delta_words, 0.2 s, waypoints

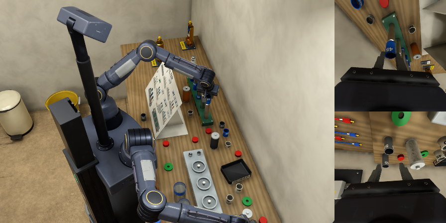R 342 1300 528, 52 82 25, -43 0 90, 52. L 205 1206 1246, 14 91 38, -94 0 34, 31. Base. Camera 1416, -1 73 68, 100 2 0

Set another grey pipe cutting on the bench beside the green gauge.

R down 35 L down 70 close 31 B500500501
